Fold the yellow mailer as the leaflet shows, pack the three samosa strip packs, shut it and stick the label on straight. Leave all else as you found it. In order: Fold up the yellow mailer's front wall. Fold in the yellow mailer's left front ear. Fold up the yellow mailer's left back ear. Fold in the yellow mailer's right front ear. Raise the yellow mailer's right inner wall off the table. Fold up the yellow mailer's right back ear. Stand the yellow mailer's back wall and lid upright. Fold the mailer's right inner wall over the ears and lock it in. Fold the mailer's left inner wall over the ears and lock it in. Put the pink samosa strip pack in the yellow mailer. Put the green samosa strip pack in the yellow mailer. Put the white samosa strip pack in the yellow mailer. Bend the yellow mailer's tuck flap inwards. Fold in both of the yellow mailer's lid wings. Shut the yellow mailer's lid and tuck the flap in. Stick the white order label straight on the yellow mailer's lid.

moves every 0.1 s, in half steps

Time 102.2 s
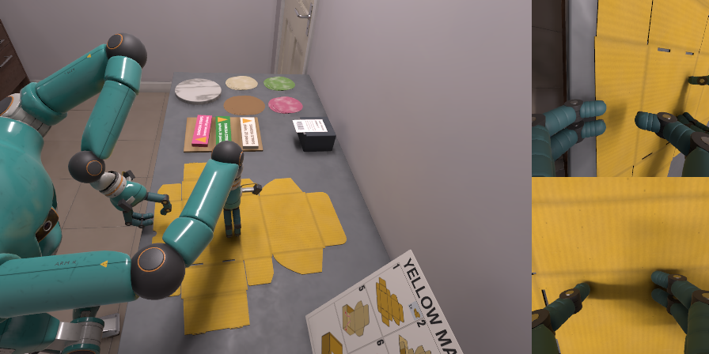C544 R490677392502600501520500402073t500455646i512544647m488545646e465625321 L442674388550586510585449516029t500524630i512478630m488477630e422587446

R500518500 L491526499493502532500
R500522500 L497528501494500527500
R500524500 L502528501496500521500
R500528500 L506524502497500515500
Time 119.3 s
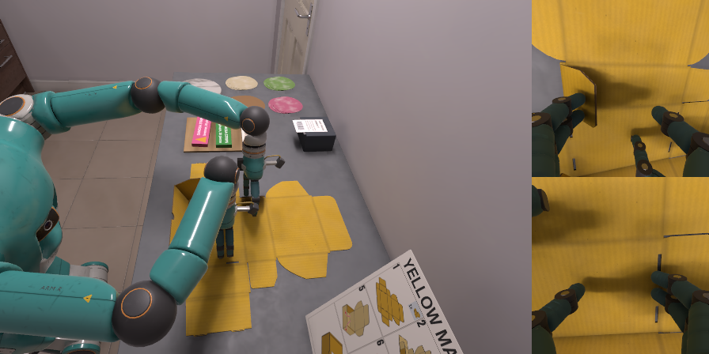C544 R486671372500600500513500401078t500449645i512544646m488545648e465623303 L504663400503597478515478404079t500546646i512451649m488449650e433611439

R466428446512534501500t500505500i500501500 L469450496512500501500t500501500i500504498m500506497
R458434433513546499500 L451472494519500503500
R453444430514554500500 L435496493526500505500m500501499e486456514
R442458435513556499500 L442524493524500504500i500500499
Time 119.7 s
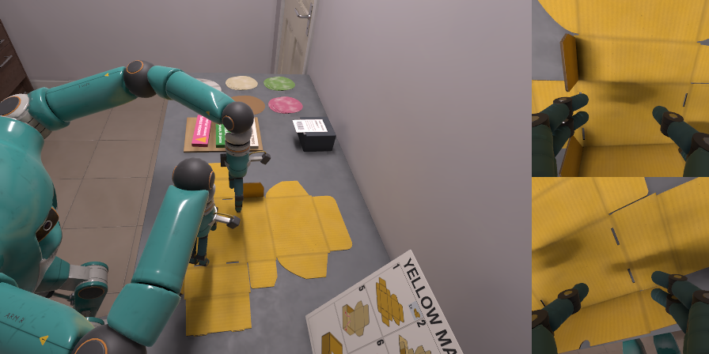C544 R477658358503599510476510403074t500454645i512544646m488545647e460617284 L493658399501600494515493401076t500547646i512454647m488454647e430601443

R435472440511554498500 L458544494517500504500
R425494450508554496500e457476428 L473556497508500503500t500499500
R418514460505552496500e461480440 L485558497504500501500
R436530474502540497500 L491554499
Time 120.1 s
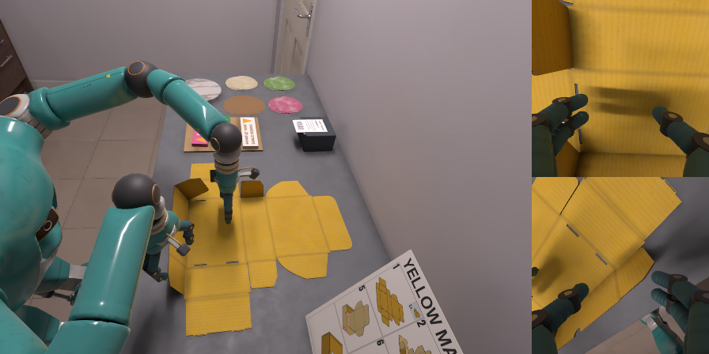C544 R460657347512598512442517420074t500454645i512544646m488545647e450612268 L488670398501600500515500401076t500547646i512454647m488454647e430602445

R467542485501526498500 L495546497
R498554496500514500500 L500538500
R519560503 L500532500
R522552507 L500526500
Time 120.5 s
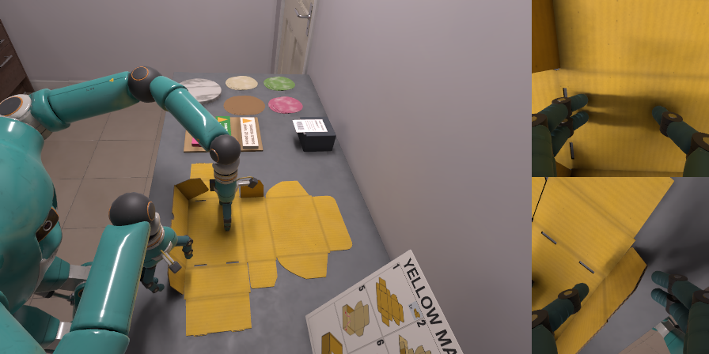C544 R460669347514598511435517426074t500454645i512544646m488545647e450616266 L487677398501600501515500401076t500547646i512454646m488454646e431606445

R516538506 L500528500m500501500
R509520504 L500528500499500502500i500501500
R506508502
Li500502501
